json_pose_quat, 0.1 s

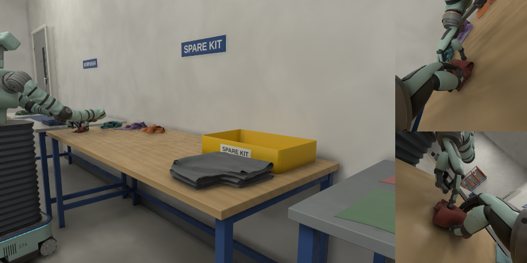R 519 -110 26, -9 40 -91, -20 89 41, 42, tips 13 16 104, 18 69 105, 3 71 105. L 435 -96 20, 19 -1 -98, -98 8 -19, 0, tips 28 -65 79, 24 -92 102, 5 -33 53. Base. Camera -671 -2087 349, 79 59 -16, 60 -80 0
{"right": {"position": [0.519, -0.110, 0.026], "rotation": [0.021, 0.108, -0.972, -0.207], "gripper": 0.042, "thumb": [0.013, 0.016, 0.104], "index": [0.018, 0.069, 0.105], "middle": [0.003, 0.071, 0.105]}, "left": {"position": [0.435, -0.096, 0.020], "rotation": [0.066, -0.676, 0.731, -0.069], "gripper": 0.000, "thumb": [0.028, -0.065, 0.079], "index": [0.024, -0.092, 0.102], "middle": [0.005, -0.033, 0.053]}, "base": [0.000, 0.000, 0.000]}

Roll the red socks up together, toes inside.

{"right": {"position": [0.518, -0.107, 0.021], "rotation": [0.016, 0.109, -0.980, -0.166], "gripper": 0.036, "thumb": [0.014, 0.018, 0.104], "index": [0.018, 0.066, 0.105], "middle": [0.003, 0.067, 0.105]}, "left": {"rotation": [0.065, -0.676, 0.731, -0.069], "index": [0.024, -0.091, 0.103]}}
